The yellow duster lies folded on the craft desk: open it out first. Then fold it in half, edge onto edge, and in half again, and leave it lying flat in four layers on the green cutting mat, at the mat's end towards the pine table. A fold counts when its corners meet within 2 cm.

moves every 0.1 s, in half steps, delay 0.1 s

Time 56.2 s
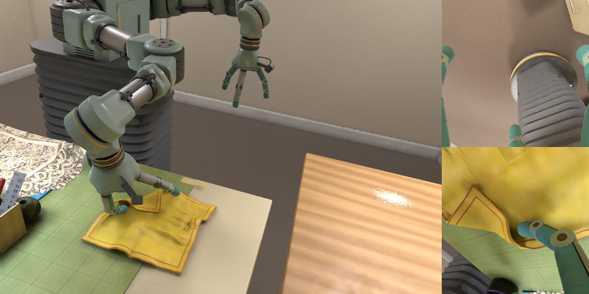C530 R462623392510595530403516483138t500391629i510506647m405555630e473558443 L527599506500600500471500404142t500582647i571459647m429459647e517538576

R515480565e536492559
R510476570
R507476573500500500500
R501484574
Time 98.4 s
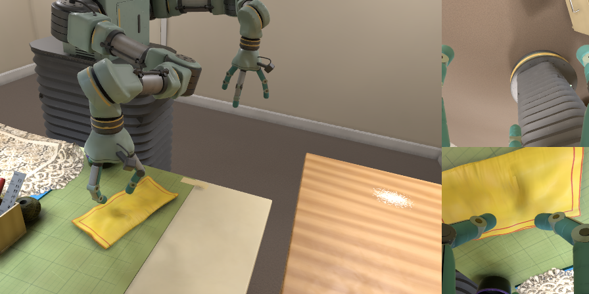C530 R454617395500600501401500483102t500467646i529517647m405555630e481570458 L527599506500600500471500404142t500582647i571459647m429459647e517538575

R495498489
R490500472500498500500
R485500450500496500500
R482500436
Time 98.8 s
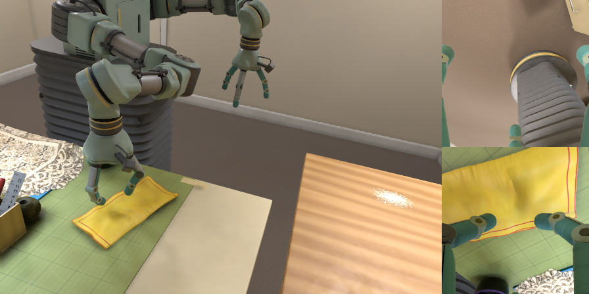C530 R453617392500600501402500483102t500467646i529517647m405555630e480570456 L527599506500600500471500404142t500582647i571459647m429459647e517538576

R482500438498496501500
R483500451497496499500
R489498470
hold
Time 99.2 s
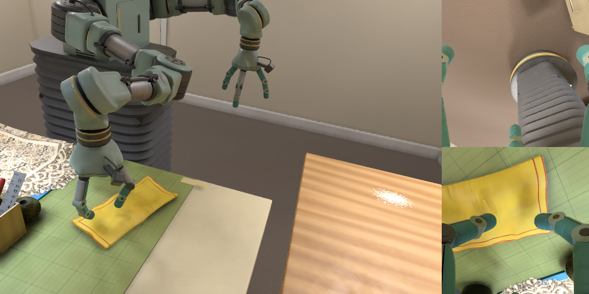C530 R451617382500600500402500480102t500467646i529517647m405555630e475569447 L527599506500600500471500404142t500582647i571459647m429459647e517538576

hold
hold
hold
R499508503
R499520503
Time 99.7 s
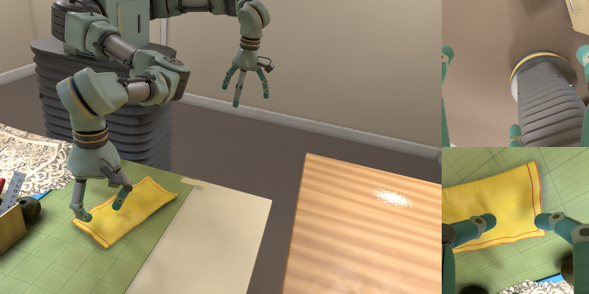C530 R451617381500600500402500480102t500467646i529517647m405555630e474569446 L527599506500600500471500404142t500582647i571459647m429459647e517538576

R499534503
R499540503
R497540503
R496534502
